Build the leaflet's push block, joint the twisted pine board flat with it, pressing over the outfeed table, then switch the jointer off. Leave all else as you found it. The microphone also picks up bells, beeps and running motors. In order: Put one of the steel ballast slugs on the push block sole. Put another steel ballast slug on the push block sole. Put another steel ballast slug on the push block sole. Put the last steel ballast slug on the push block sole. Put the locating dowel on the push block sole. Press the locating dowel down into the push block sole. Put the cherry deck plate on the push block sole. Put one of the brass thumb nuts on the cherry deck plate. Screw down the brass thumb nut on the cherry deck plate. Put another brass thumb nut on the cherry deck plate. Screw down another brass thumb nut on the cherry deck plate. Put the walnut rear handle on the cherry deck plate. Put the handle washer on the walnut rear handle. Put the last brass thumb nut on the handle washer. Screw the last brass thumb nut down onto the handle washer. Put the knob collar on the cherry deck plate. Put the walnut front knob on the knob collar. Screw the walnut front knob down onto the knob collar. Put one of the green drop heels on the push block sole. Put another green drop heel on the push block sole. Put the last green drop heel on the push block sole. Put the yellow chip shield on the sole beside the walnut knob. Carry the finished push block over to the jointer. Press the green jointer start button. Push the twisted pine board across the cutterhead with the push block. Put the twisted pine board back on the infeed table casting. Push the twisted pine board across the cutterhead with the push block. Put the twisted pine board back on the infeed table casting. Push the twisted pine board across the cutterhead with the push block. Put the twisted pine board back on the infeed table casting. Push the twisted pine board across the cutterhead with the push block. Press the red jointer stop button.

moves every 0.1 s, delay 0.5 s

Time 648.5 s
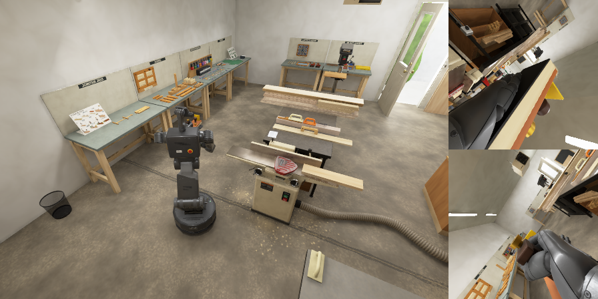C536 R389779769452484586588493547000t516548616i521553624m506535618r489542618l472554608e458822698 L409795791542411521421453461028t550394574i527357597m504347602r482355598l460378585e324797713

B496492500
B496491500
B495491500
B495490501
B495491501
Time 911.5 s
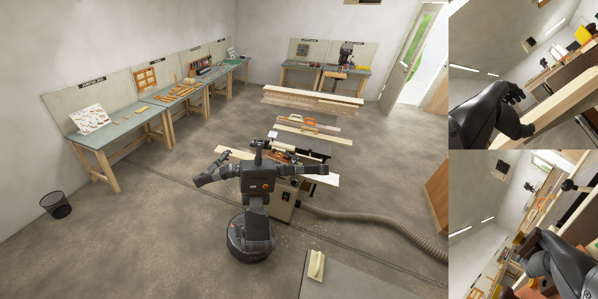C536 R658817672436479574576497565000t513546620i521545624m504546624r487546621l473552608e701787567 L511846690545558568466581452057t515489624i521417625m504417625r487416621l473415609e437832581

Ri496475484 L513505526t500498500i500501500m500501500
L512501525t501488499i500506500m500504499
L510499522t500504500i500499500m500501500
L507498516
L505499510
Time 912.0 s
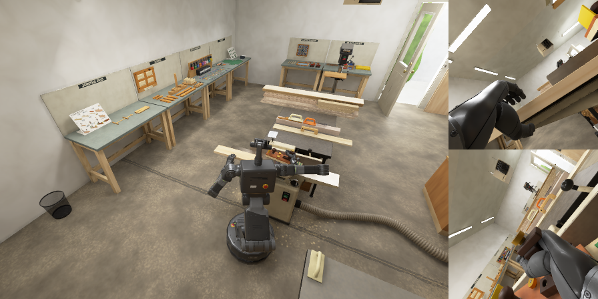C536 R658816672436479574576498565000t513546620i521545624m504546624r487546621l473552608e701787568 L525862698540544581481590461056t515488624i521418625m504417625r487418621l473416609e468864578

L502499504
hold
hold
L498498499501500499500t500495500i500504500m500505500r500504500l500505500
Li500505500r500505500l500506500
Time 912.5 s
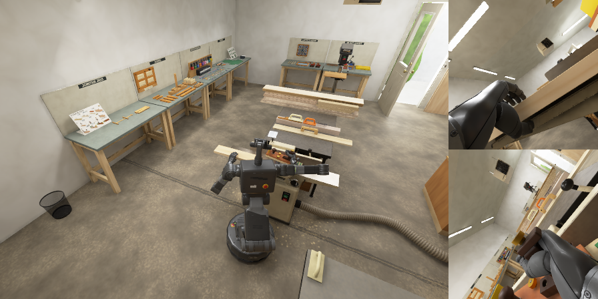C536 R658817673436479574576498565000t513546620i521545624m504546624r487546621l473552608e701787568 L530863709540544581481590461050t515485624i521421625m504419625r487419621l473417609e475865589

L499499499t500495500i500505500m500505500r500505500l500506500
L499499499500500500500t500496500i500505500m500505500r500505500l499506500
Lt500496500i500505500m500505500r500505500l499506500
Li500505500m500505500r500505500l500506500
Lt500496500i500499500m500499500r500505500l500506500
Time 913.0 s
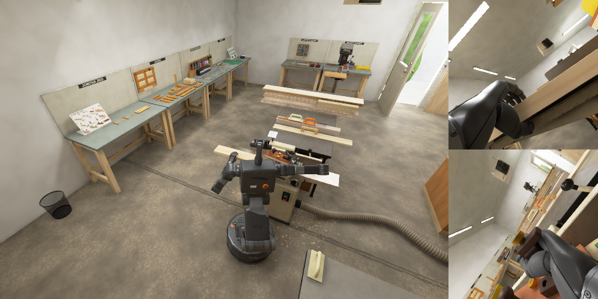C536 R658817673436479574576498565000t513546620i521545624m504546624r487546621l473552608e701787568 L531863710540543581481590461048t515485624i521422625m504422625r487421621l473420609e476866591

Li500503499m500502499r500505500l500503500
Ri496476485 Lt502475493i500514496m500508497r501503499
Lt505457481i499526492m501515495r501506498
Lt506450473i499530489m501517494r501509498
Lt505454476i499531489m501518494
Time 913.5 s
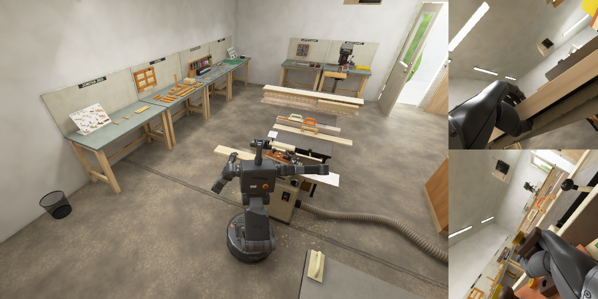C536 R658817673436479574576498565000t513546620i521545624m504546624r487546621l473552608e701787568 L531863710540543581481590461037t515479624i521427626m504427626r487429621l472429609e476866591

L499498499498500501500m500519493l500501500
L500495500495500502500t505456476i499532488r501510497
L500490501491500503500
Rt510542469 L500484503487500505500
L500478505483499507500
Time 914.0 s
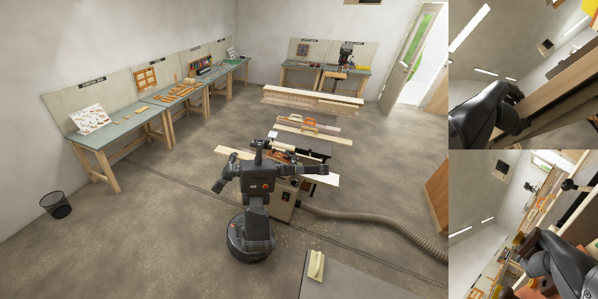C536 R658817673436479574576498565000t513547620i521545624m504546624r487546621l473552608e701787568 L531863710540542582481591463029t516472623i521428625m504427625r488429622l472431609e476866591

L501475507481499508500e471470532
L503474508480499508500e475466538
L504475510480500508500e480463542
L504476511481500508500e487462544
L505477512482500508500e495463543
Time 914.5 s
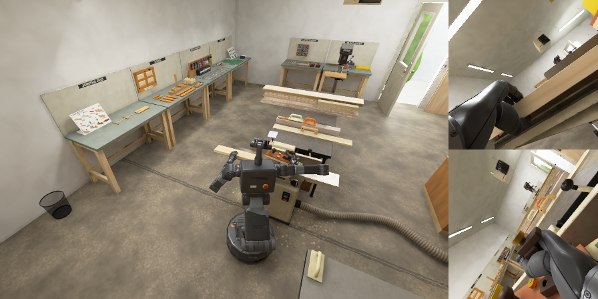C536 R658817672436479574576498565000t513547620i521545624m504546624r487546621l473552608e701787568 L531859710538552577476586454028t515471623i517429625m503428625r488430621l472432609e472863593

L506478513482499508500e502464543
L506480515482499509500e510466543
Rt511542468 L507483516482500508500t505455475m502515495r500507498e516469541
L508485517483500508500e522469539
L508487518483500508500
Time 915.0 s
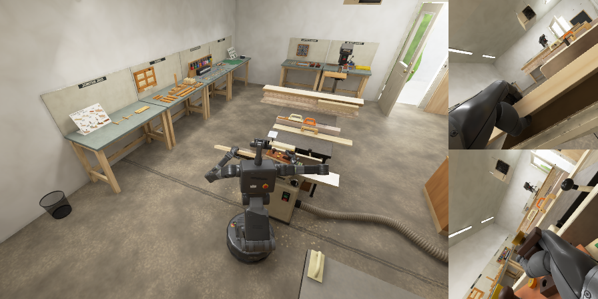C536 R657817673436479574576498565000t513547620i521545624m504546624r487546621l473552608e701787568 L533849715528578556465563430026t516472623i516431624m503430625r488432621l472432609e461847611

L509490519483500508500
Rl501500500 L509492519483500508500
L509493519484500508500
L508489516486500506500t503456476i504530488
Rl502500500 L506480510491500504500
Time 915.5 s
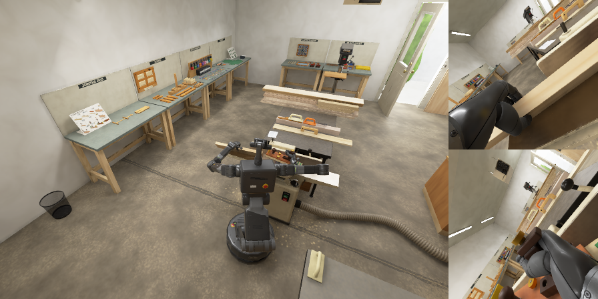C536 R657817673436479574576498565000t513547620i521545624m504546624r487546621l473552608e701787567 L537843723514594530458533415025t516471623i516431624m504431625r488433621l472432609e466831631

L502468504496500502500
L498457500
L494452497
R498495497 L488457493
L481461491502500499500
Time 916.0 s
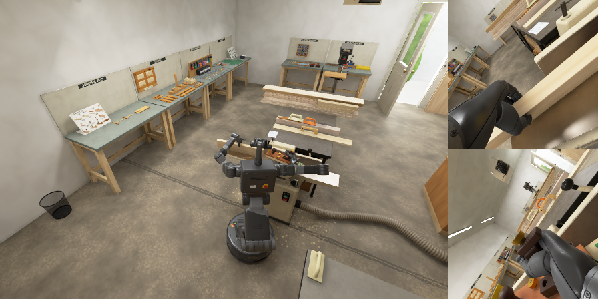C536 R658817673436479574576498565000t513547620i521545624m504546624r487546621l472551608e701787568 L541840731501600502456503410024t516471623i515431624m504432625r488434621l472432609e483815646

L475463490503500499500t501457476i505530487r500505499
L473465488503500499500
L472465487503501499500
L473465486503501499500
L472464486t501457476r500506498e482486493
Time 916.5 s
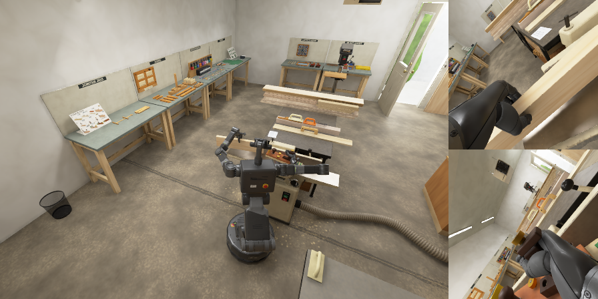C536 R658817673436479574576498565000t513547620i521545624m504546624r487546621l473551608e701787567 L539822730500600500455500410023t517470623i515432624m504432625r488434620l472432609e486805650

L472465486502500498500e482485493
L472466488502500498500
L476470489502500499500
L483478491502501500500
L490485493
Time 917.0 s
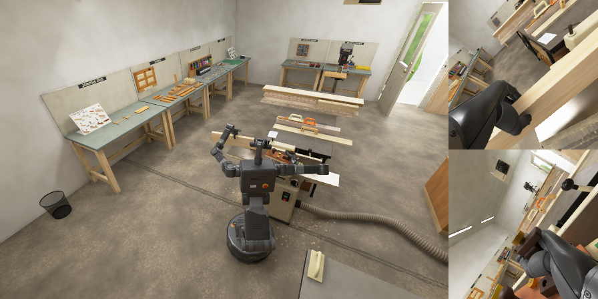C536 R657817673436479574576498566000t513547620i521545624m504546624r487546621l473551608e701787567 L526807726502600505455506411023t516470623i515432624m504432625r487434621l472432609e476801647

Ri496476486 L495491496
hold
Ri496475485
Ri496474484l502500500 Lt500457476
hold
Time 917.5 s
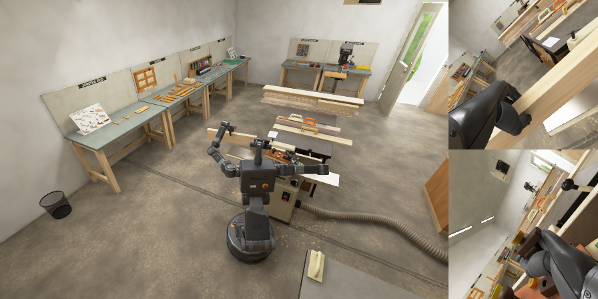C536 R657817673436479574576498565000t513547620i521545624m504546624r487546621l473551608e701787567 L515795721504600508454509412023t516470623i515432624m504432625r487434621l472432609e468795644

hold
Ri496476485
hold
hold
hold
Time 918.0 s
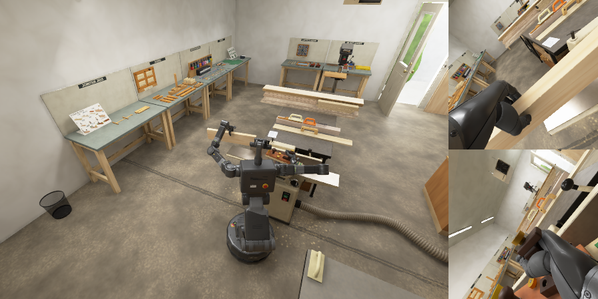C536 R657817673436479574576498565000t513547620i521545624m504545624r487546621l473551608e701787567 L514794721504600508454509412023t515470623i515432624m504432625r487434621l472432609e468795643

hold
Ri496477486
hold
hold
hold
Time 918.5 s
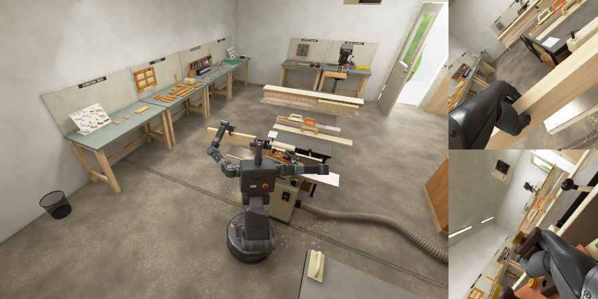C536 R657817673436479574576498565000t513547620i521545624m504545624r487546621l473551608e701787567 L514794721504600508454509412024t514470623i515432624m504432625r487433621l472432609e468795643

hold
Rl502499499
Lt502457476i505529488m500513494
Rl502500500
hold
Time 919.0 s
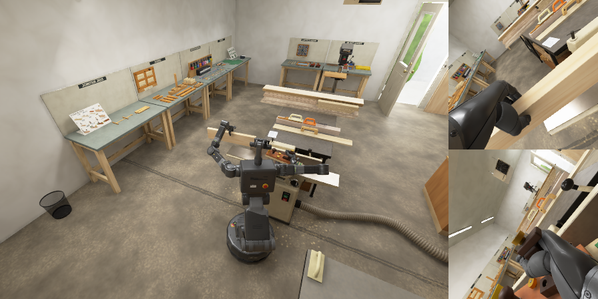C536 R657817673436479574576498565000t513547620i521545624m504545624r487546621l473551608e701787567 L514794721504600508454509412024t514470623i515432624m504432625r487433621l472432609e468795643

hold
hold
hold
hold
hold
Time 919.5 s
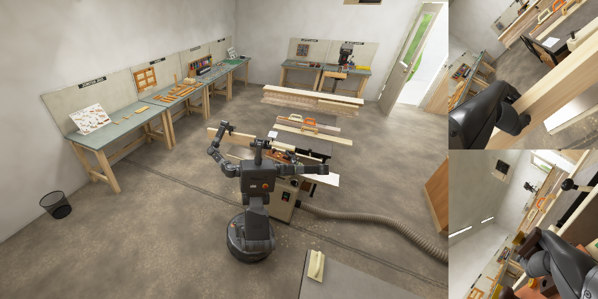C536 R657817673436479574576498565000t513547620i521545624m504545624r487546621l473551608e701787567 L514794721504600508454509412023t514470623i515432624m503432625r487434621l472432609e468795643

hold
hold
hold
hold
hold
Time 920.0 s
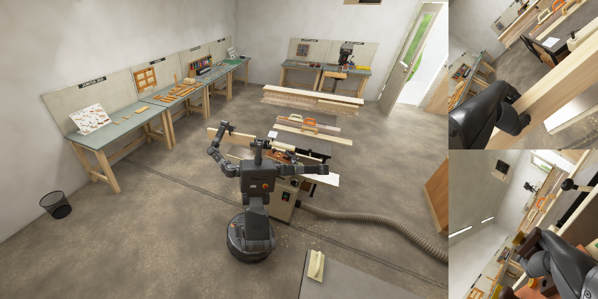C536 R657817673436479574576498565000t513547620i521545624m504545624r487546621l473551608e701787567 L514794721504600508454509412023t514470623i515432624m503432624r487434621l472432609e468795643

hold
hold
hold
hold
hold
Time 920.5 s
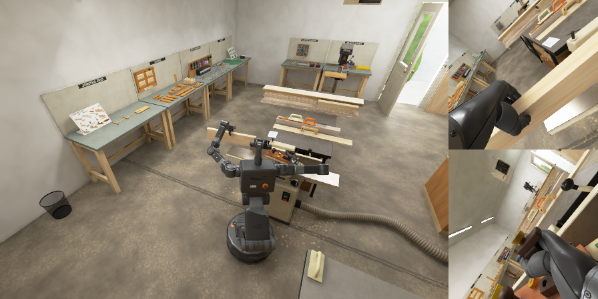C536 R657817673436479574576498565000t513547620i521545624m504545624r487546621l473551608e701787567 L514794721504600508454509412023t514470623i515432624m503432624r487434621l472432609e468795643

Li505530488m501512495r500506498
hold
Li503529488
Li496523491l504500500
Li493516494l505504499
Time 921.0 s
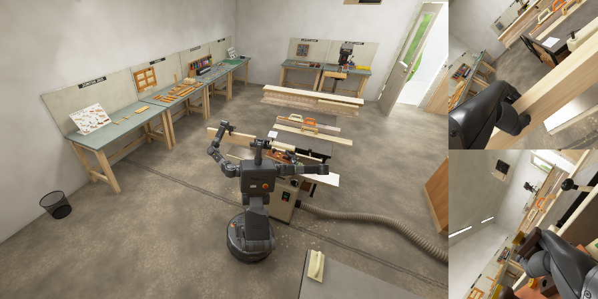C536 R657817673436479574576498565000t513547620i521545624m504545624r487546621l473551608e701787567 L514794721504600508454509412023t514470623i515432624m503432624r487434621l472432609e468795643

Lt509454475i492510497m501511496l503504499
Lt512454476i495515495l500502500
Lt513452474i496521492m502514495
Lt511451473i496530489m502519494l499501500
Li496533487l498501500
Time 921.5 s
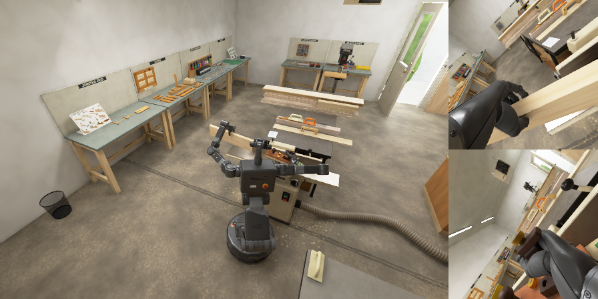C536 R657817673436479574576498565000t513547620i521545624m504545624r487546621l473551608e701787567 L514794721504600508454509412023t507473623i528437624m503432624r486430621l474428609e468795643

Li499535486l498501500
Lt507452472i504537484l499502500
Lt504451471i500535485l500503500
Rt511542467 Li498533485
Rl501500500 Li498532486m501517492r501506498l500503500
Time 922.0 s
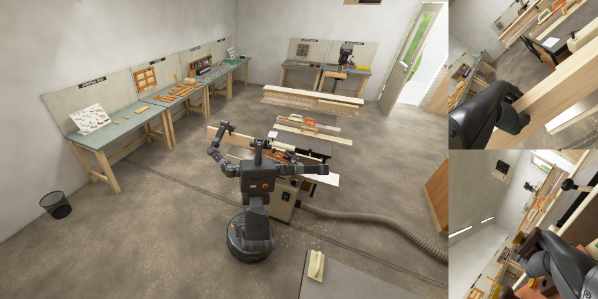C536 R657817673436479574576498565000t513547620i521545624m504545624r487546621l473551608e701787567 L514794721504600508454509412023t513470623i516431625m502432626r485433621l474430609e468795643

Li497531487m501518492l504503499
hold
hold
Rl502499500 Lt505449469i495529487l501500500
hold
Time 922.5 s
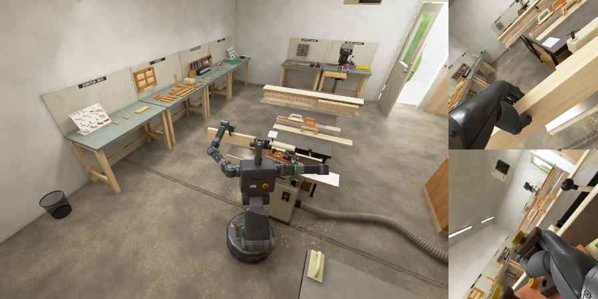C536 R657817673436479574576498565000t513547620i521545624m504546624r487546621l473551608e701787567 L514794721504600508454509412023t515472624i523433626m503434626r486434621l473433609e468795643

Lt506448469l499500500
Li499531486l498500500
hold
Rl503499500e500506496 Li500533485r501505499l498501500
hold
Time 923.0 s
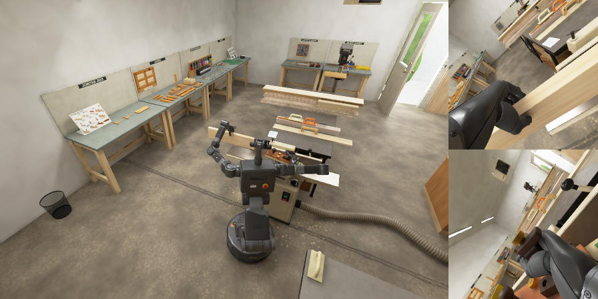C536 R657817673436479574576498565000t513547620i521545624m504546624r487546621l472550608e701787567 L514794721504600508454509412024t514473624i522434626m503434626r486434621l475433609e468795643

Re500508494
Re500508494 Li499532486l500502500
Rl501500500e500509493
Re499510495 Lr501506498l504502500
Re499509496
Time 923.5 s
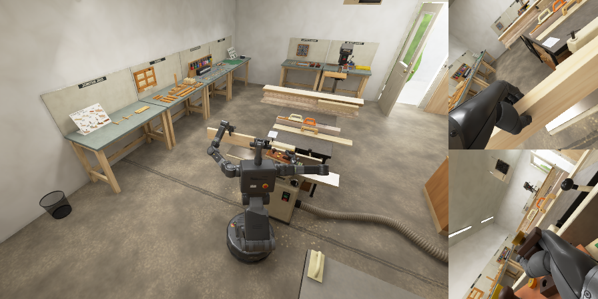C536 R657817673436479574576498565000t513547620i521545624m504546624r487546621l473549608e701788567 L514794721504600508454509412023t515472624i521433626m502434626r486435621l473433609e468795643

Re500510493
Rl502499499e499511493 Li500533485l499500500
Re500512493
hold
Rl502501500 Li499532485l498501500
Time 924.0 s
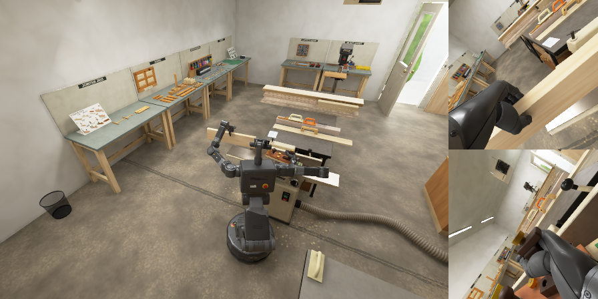C536 R657817673436479574576498565000t513547620i521545624m504546624r487546621l473549608e701792564 L514794721504600508454509412023t515472624i520433626m502434626r486435621l474435609e468795643

Rt510540470i495473482l500502501
hold
Ri495474483 Li497531486l500502500
Rl503500500
Rl504499500
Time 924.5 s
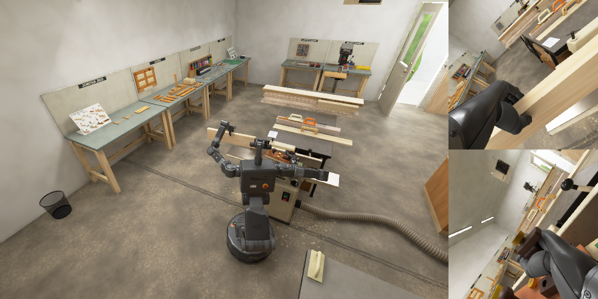C536 R657817673436479574576498565000t513547620i521545624m504546624r487546621l473548607e701797560 L514794721504600508454509412023t515472624i521433626m502434626r487435621l474434609e468795643

hold
Li495530487m502517492l500503499
Rl501500500
hold
hold
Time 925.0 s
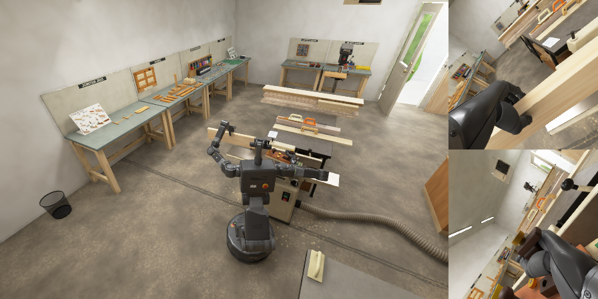C536 R657817673436479574576498565000t513547620i521544623m504545624r487546621l472549608e701796560 L514794721504600508454509412023t515473624i524434626m503435626r487435621l473435609e468795643

Rl503499500 Li497532486r500505499l499502500
Ri496475484
hold
hold
hold
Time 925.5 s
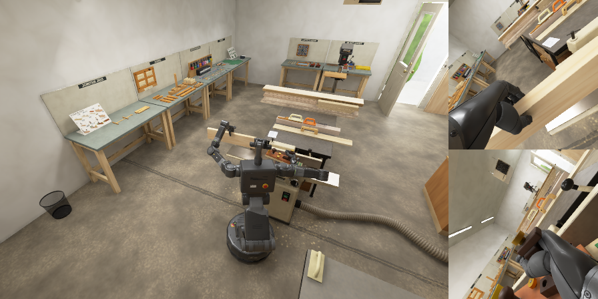C536 R657817673436479574576498565000t513547620i521544623m504545624r487546621l472549608e701796560 L514794721504600508454509412024t516473624i522433626m503435626r487435620l473436609e468795643

hold
R490495505
R480496512500500500500
R466495522
R457497529499500499500
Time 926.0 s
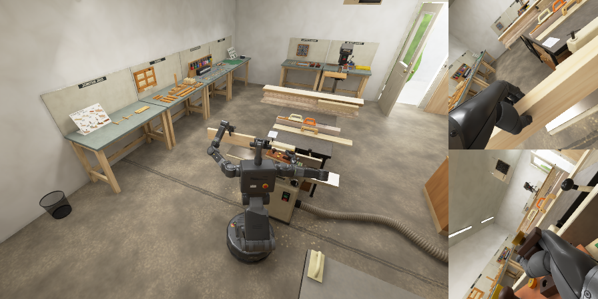C536 R657817673436479574576498565000t513547620i521545624m504546624r487546621l473548608e701796560 L514794721504600508454509412023t516473624i523434626m503435626r486435621l472435609e468795643

R451496532499499499500
R449496532499499499500e487502571
R452495531500500499500i496474483l500501500e483503566
R453496531499500499500
R454494531500500499500l501500500 Li497532485r501506499l501503500
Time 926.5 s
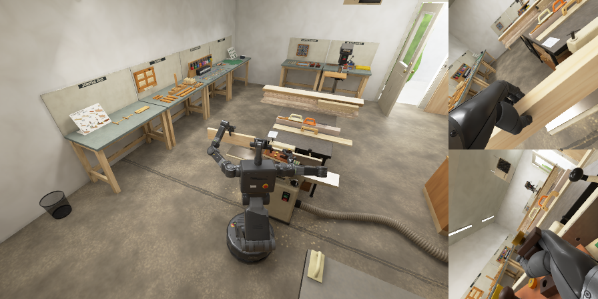C536 R649817679435480573575496566000t513547620i521545624m504546624r487546621l473548608e702796570 L514794721504600508454509412023t516473624i523434626m503435626r486435621l472435609e468795643

R453493531500500499500
R453495531499500499500e467499553
R453494531499500499500e464499549
R454495530499500498500e462500544
R458498528e463503538
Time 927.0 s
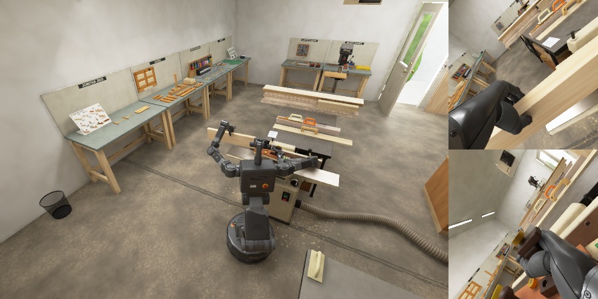C536 R625818697433484573574494567000t513547620i521545624m504546624r487546621l471548608e696796604 L514794721504600508454509412023t516473624i523434626m503435626r486435621l472435609e468795643

R470507520499500499500e470506527
R482516511e479511517
R494525503e486515509
R500529499e490517505
R502525498e492515503
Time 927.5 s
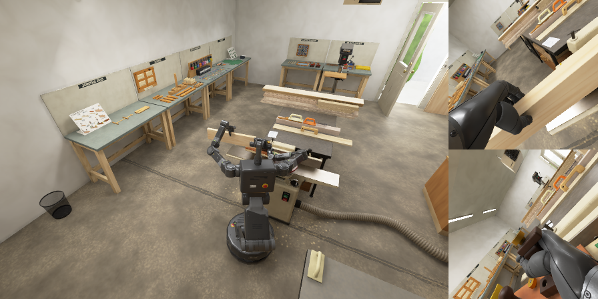C536 R602819713432488573574491567000t513547620i521545624m504546624r487546621l472548608e680797629 L514794721504600508454509412023t516473624i522434626m503435626r487435621l473436609e468795643

R501519498e493513503
R500510498e495508502
R500507498500500499500t507533480i496480488m502489494l501500500e496505502
R500502498t502512495i499493497m501496498
Rt500499500i500501500m500501500l500501500
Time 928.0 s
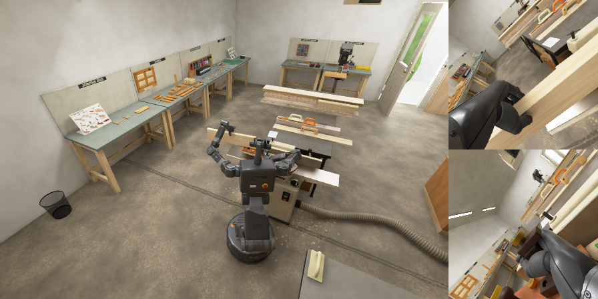C536 R595831718432489573573491567000t513547620i521545624m504546624r487546621l472548608e670803638 L514794721504600508454509412023t516473624i522434626m503435626r487435621l473436609e468795643

Rt500499500r500502500 Lt504448469r501507498l500504499
Rt499499500i499500499m500502500r500503500l500502500
Rt500498500i499500499m500503500r500504500l500503500
Rt500493501i500506500m500508500r500508500l501507500
R500501498500500501500t500481503i501517501m499517501r500511500l502518501
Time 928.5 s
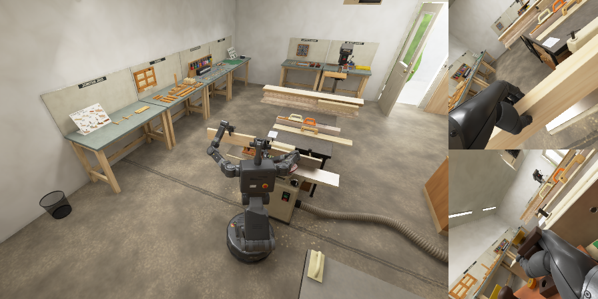C536 R595836718432489572573490567000t514546621i523547624m504546624r487546621l471548608e668807639 L514794721504600508454509412023t516473624i522434626m503435626r487435621l473436609e468795643

Rt501469504i500525500m498523503r500514500l503524500
Rt501471503i499524500m500518501r500516500l506523499
Rt501479501i499519500m501519500r500517501l503523498
Rt501486500i499514500m501517499r500520501l500513500
Rt501494501i499508501m501512500l498506501
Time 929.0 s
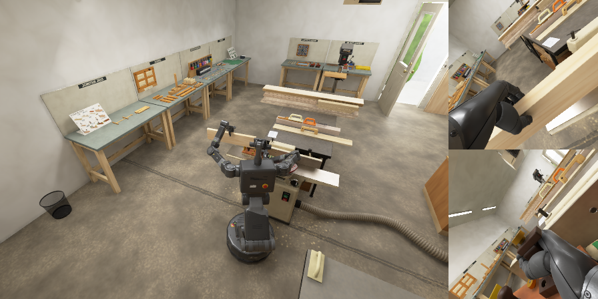C536 R596837718432490572573490567000t513543620i522552624m504551624r487553621l471553608e668807639 L514794721504600508454509412023t516473624i522434626m503435626r487436621l472437609e468795643

Rt500499501r500509500
Rt500502500l499501501
Rl499502500
R501501498
R504501495497501500500
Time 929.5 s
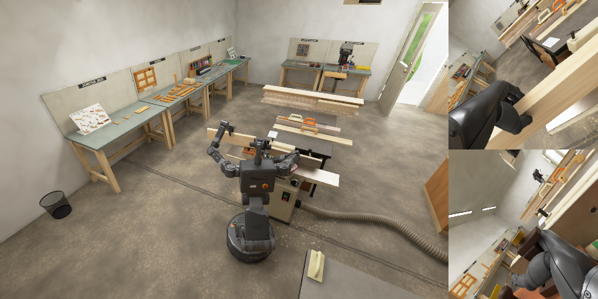C536 R596836718432489572573490567057t515509624i522582625m504580625r488577622l474586608e668807639 L514794721504600508454509412023t516473624i522434626m503435626r487436621l472437609e468795643

R508501492493502499500
R513501487489502498500
R517500483487503497500
R520498479490502498500
R521495476494501499500e521488482 Li498533485l502503499
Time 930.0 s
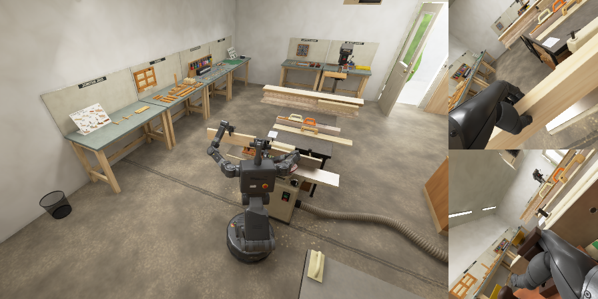C536 R596836718432489572573490567062t515508624i521586626m504585626r487585622l472588609e668807639 L514794721504600508454509412023t516473624i522434626m503435626r487436621l472437609e468795643

R523490473
R525484472t500502501i500499500m500498500r500498500l500497500
R529478470500500500500t500505500m500499500
R534473469500501499500t501515499i500494499m500496499 Ll501501500
R541476470499502499500t500501500i500498500m500499500
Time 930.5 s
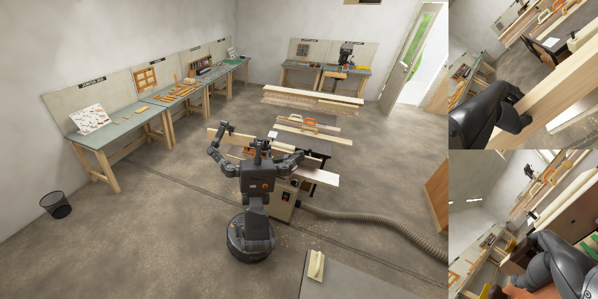C536 R602838712435504576576499566062t515508624i521586626m504585626r487586622l472588609e676802633 L514794721504600508454509412023t516473624i522434626m503435626r487436621l472437609e468795643

R546483472499502499500
R549487473498502498500 L503495498501499499500
R550488473498503498500 L508494497501497499500
R551488473498503498500 L516493496501495500500
R552488473498503498500 L524491494501494500500t504448469l500502500
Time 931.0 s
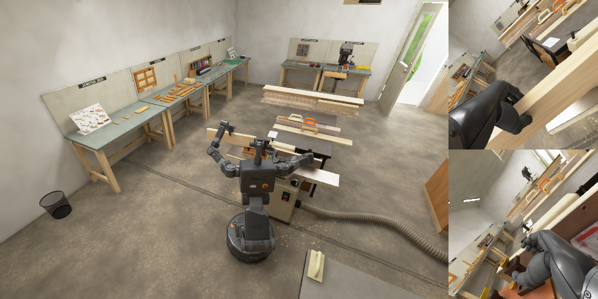C536 R618828696436507576576500565050t516517624i521582625m504582625r488584622l472585609e690797616 L514794721504600508454509412023t516473624i520434626m503435625r487437621l473437609e468795643

R552488472498503498500e499506423 L530488493502493499500
R552488472498503499500e492504426 L533488492502492499500
R551488472498503499500e488494437 L532489493502491499500l500503499
R551488472498504498500e486481448 L527491494502492499500
R550487473498504498500e485475454 L519493496501494500500
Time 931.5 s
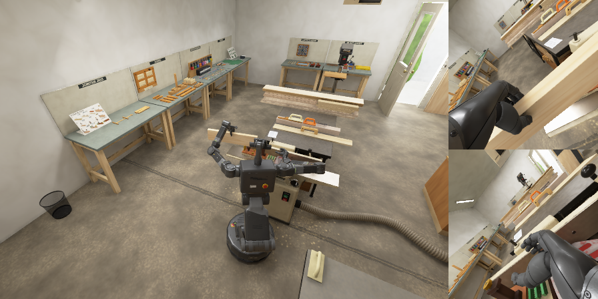C536 R640823684439511579579500561057t515511625i521583626m504583626r488584622l472585609e701795580 L517794721504599509458510410023t516473624i520434626m503435625r487436621l473437609e469795644

R547487474498503498500e484477462 L511494496501497500500
R540489478498502498500e485487471 L504495497
R530492483499502499500e489495479
R516495491e494502489
R506497496 L499494499500500500500
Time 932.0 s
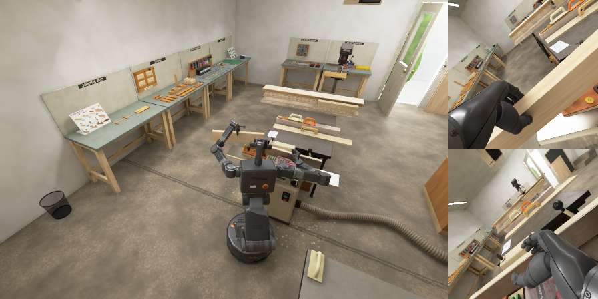C536 R669817669445517582583500556057t515511625i521583626m504583626r488584622l472585609e697793546 L534790718504599513471514405023t516473624i520434626m503435625r487437621l472438609e476793647

hold
hold
hold
hold
Lt503448468i500533484m501516493r501505499l500502500
